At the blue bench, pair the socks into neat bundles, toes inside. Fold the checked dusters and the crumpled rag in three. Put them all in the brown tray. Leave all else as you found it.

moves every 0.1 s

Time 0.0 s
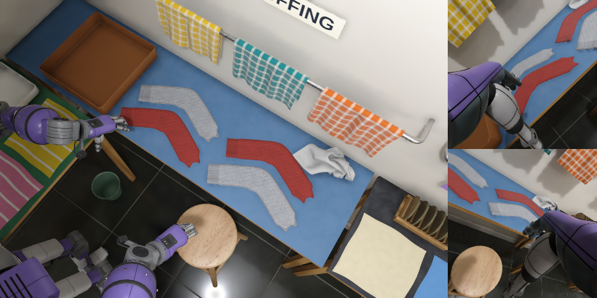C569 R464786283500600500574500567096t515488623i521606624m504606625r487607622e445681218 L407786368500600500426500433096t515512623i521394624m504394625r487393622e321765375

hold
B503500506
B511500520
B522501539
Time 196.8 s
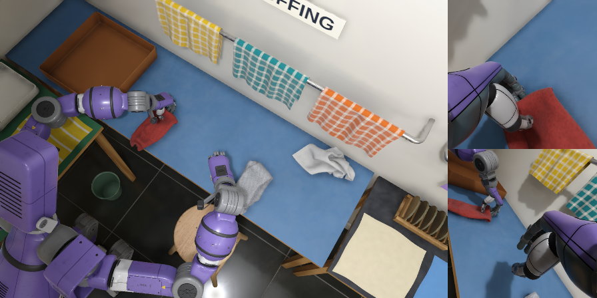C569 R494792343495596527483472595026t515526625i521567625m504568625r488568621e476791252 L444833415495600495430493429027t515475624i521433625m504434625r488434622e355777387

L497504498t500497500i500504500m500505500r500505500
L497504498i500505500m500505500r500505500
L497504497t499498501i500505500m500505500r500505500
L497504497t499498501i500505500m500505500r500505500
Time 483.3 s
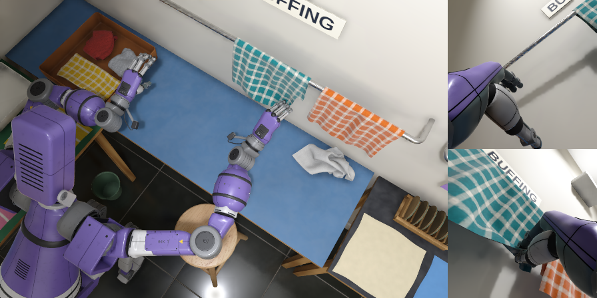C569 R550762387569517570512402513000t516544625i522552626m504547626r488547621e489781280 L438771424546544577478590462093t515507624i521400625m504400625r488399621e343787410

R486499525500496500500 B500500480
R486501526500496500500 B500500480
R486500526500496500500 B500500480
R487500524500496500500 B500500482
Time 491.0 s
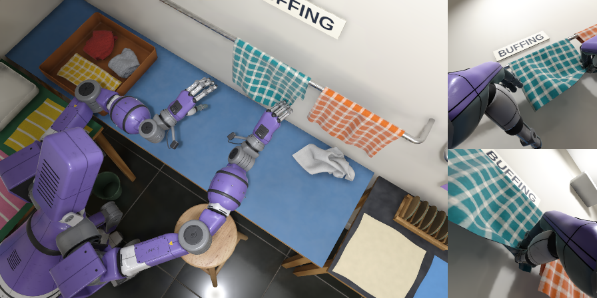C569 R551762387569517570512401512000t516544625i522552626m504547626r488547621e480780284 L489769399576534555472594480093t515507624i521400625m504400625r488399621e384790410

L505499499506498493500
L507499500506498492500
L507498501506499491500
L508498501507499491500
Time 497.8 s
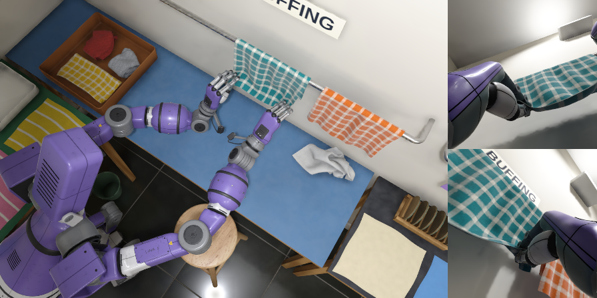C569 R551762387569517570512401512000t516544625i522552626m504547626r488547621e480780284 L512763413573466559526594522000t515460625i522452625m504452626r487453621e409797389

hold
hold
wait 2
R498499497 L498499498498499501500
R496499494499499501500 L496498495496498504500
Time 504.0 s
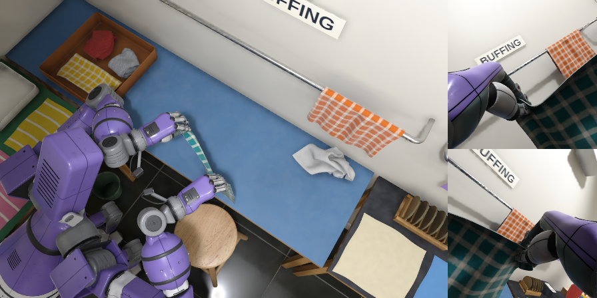C569 R498750319561571537560429537000t515546624i522553626m504548626r488547621e473767227 L473749361560571537440571463000t515458624i522450626m504453626r487453621e402770394

hold
hold
hold
hold
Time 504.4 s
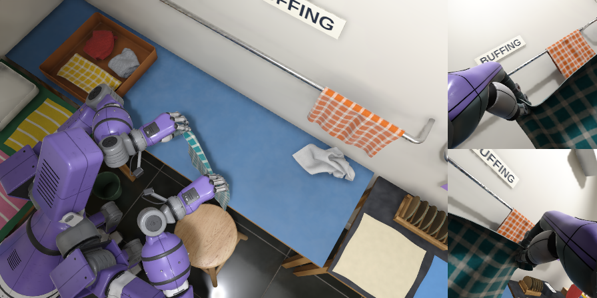C569 R498750319561571537560429537000t515546624i522553626m504548626r488547621e473767227 L473749361560571537440571463000t515458624i522450626m504453626r487453621e402770394

hold
B500500501
B500500510
B500500525
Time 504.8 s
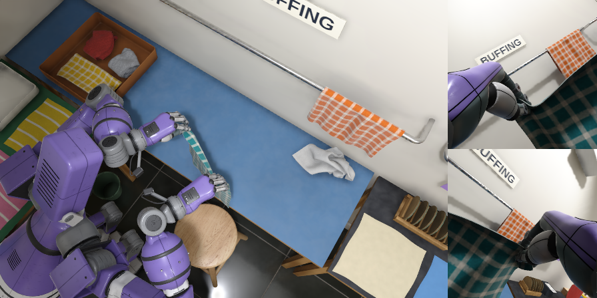C569 R498750320560571537560429537000t515546624i522553626m504548626r488547621e473767228 L473749361560571537440571463000t515458624i522450626m504453626r487453621e402770394

B500500542
Li496524487 B500500556
B500500566
Rm502487492 B500500573
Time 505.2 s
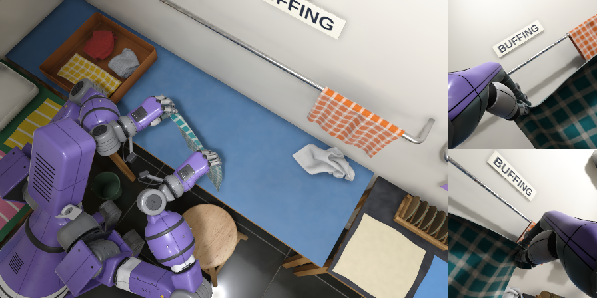C569 R491750341554571546553429546000t515546624i522553626m504548627r488547621e480767246 L460749378554571546447571454000t515458624i522450626m504453625r487453621e385770400

B500500572
B500500568
B500500561
B500500550
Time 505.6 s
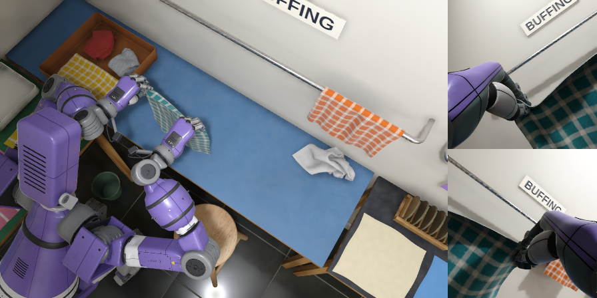C569 R478750367544571555543429556000t515546624i522553626m503548627r488547621e486767271 L440749397544571556457571444000t515458624i522450626m504453625r487453621e362770404

B500500535
L500500499 B500500517
hold
hold
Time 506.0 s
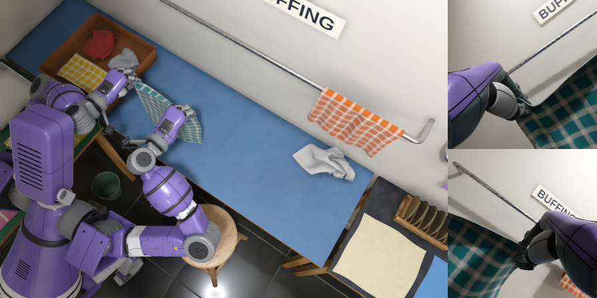C569 R472750375540571558540429559000t515546624i522553626m503548627r488547621e486767280 L432749402540571558460571442000t515458624i522450626m504453625r487453621e354770404

hold
hold
hold
hold
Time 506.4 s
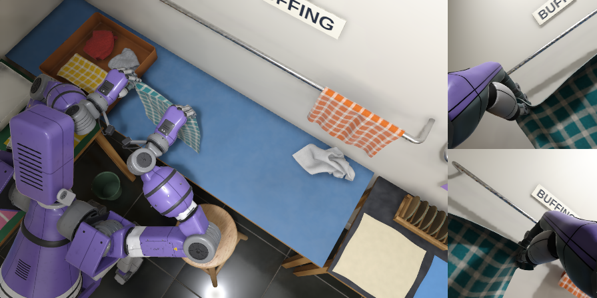C569 R472750374540571558540429558000t515546624i522553626m503548627r488547621e486767279 L432749402540571558460571442000t515458624i522449626m504453625r487453621e354770404

hold
hold
hold
hold
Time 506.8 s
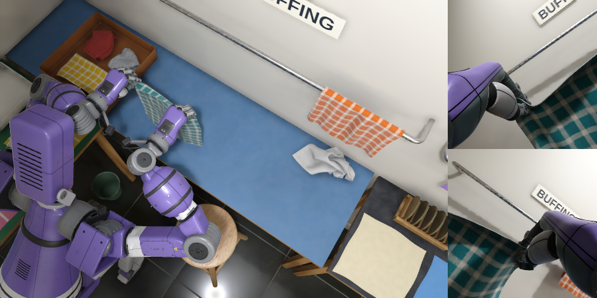C569 R472750374540571558540429558000t515546624i522553626m503548627r488547621e486767280 L432749402540571558460571442000t515458624i522449626m504453625r487453621e354770404

hold
hold
hold
hold
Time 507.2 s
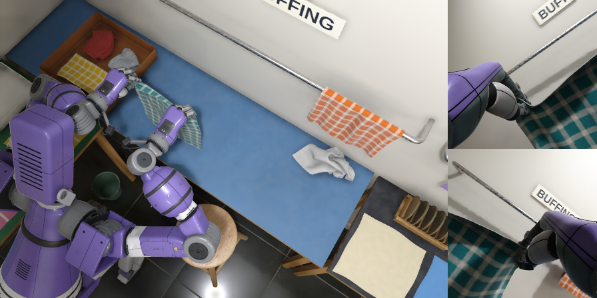C569 R472750374540571558540429558000t515546624i522553626m503548627r488547621e486767280 L432749402540571558460571442000t515458624i522449626m504453625r487453621e354770404

hold
hold
hold
hold
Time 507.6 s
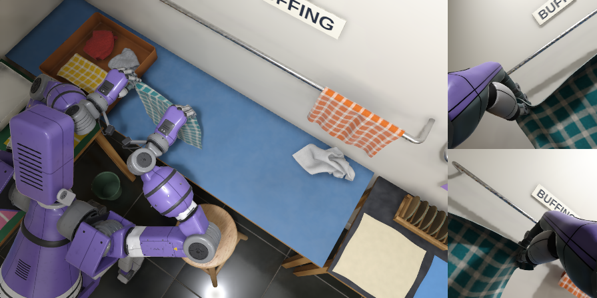C569 R472750374540571558540429558000t515546624i522553626m503548627r488547621e486767280 L432749402540571558460571442000t515458624i522449626m504453625r487453621e354770404

hold
hold
hold
hold
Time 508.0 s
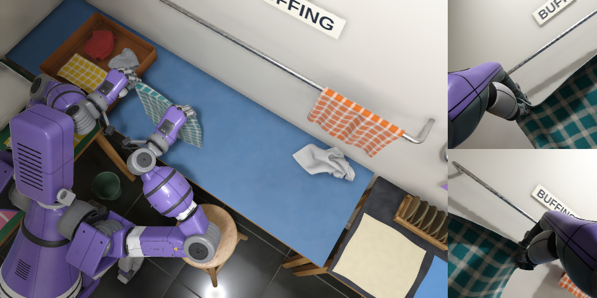C569 R472750374540571558540429558000t515546624i522553626m503548627r488547621e486767280 L432749402540571558460571442000t515458624i522449626m504453625r487453621e354770404

R494501497 L493501497
R488503494e501503506 L487503494
R486507495 L485508495
R489513499499500501500 L488513500499500501500
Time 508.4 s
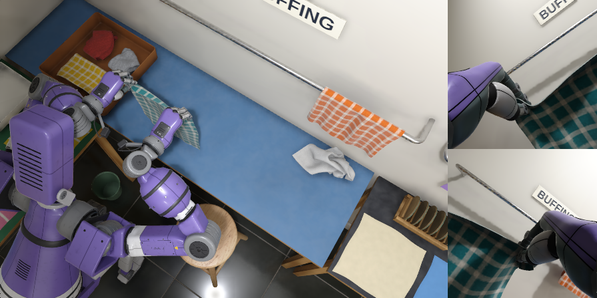C569 R468751373540571558540429558000t515546624i522553626m503548627r488547621e487768281 L428751400540570559460571442000t515458624i522449626m504453625r487453621e352771405

R495515505498500502500 L495516506498500502500
R501515511497500502500 L501516511497500502500
R508513517497500502500 L507514517497500502500
R512511521497500502500 L511511522497500502500
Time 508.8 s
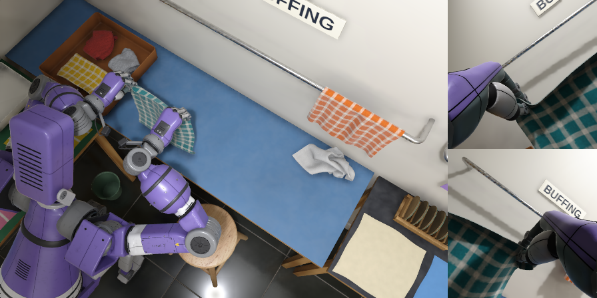C569 R468757377539573556542432561000t515546624i522553626m503548627r488547621e487769284 L428757404538573556458568439000t515457624i522449626m504453625r487453621e350776406

R512511521497500502500 L513510522497500502500
R512512520498500502500 L512512520497500502500
R511514518498500501500 L511513518e496507502
R510514517498500501500 L510515517498500501500
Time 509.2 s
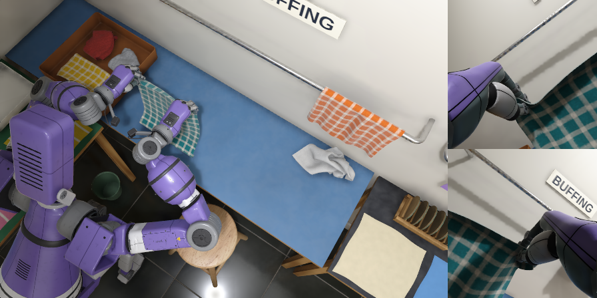C569 R473762385537577553543436563000t515546624i522553626m503548627r488547621e487772288 L433762412536577553456564437000t515457624i522449626m504453625r487453621e349779407

R510515517498500501500 L510516517498500501500
R510517517498500502500 L510517516498500501500
R511517516e500504505 L510517516498500501500
R510517515499500501500 L510516516498500501500
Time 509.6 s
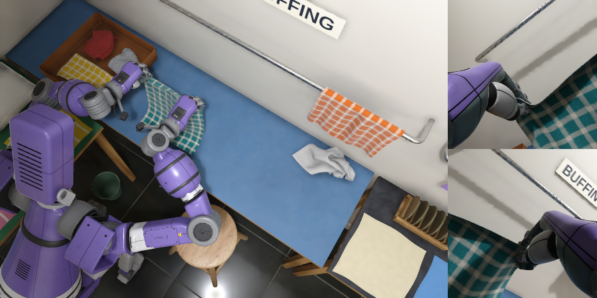C569 R477768391535579551545438565000t515546624i522553626m503549627r488547621e488774291 L436768418535578551456562435000t515457624i522449626m504453625r487453621e349783407

R510516515498500501500 L510516516498500501500
R510517516498500502500 L510517516498500502500
R510517516498500502500 L510517516
R510517515498500501500 L510517515498500501500
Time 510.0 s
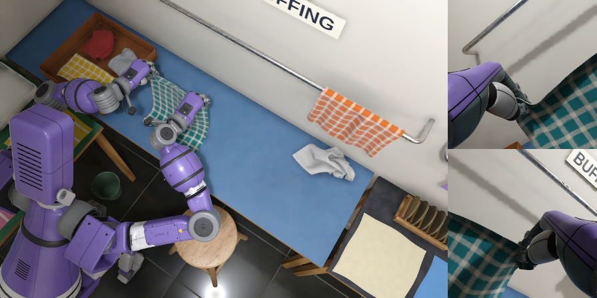C569 R481776398533581548546441567000t514546624i522553626m503549627r488547621e488776294 L441776426533581548454559433000t515457624i522449626m504453625r487453621e350787407

R510517515498499501500 L510517515498500501500
R511517515498500502500 L510517515498500502500
R511517515498500502500 L510517515498500502500
R510517514498500501500 L510517515498500501500e503504499
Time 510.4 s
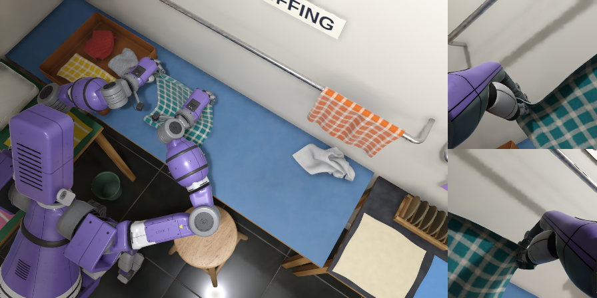C569 R486783404531583546547445569000t514547624i522553626m503549627r488547621e487779298 L445783432531583546453556431000t515457624i522450626m504453625r487453621e352790406

R510517514498500501500e499502508 L510518515498500501500e503504499
R510517515498500502500 L510517515498500501500
R510516515498500502500 L510517514497500502500
R510518514498500502500 L510518514
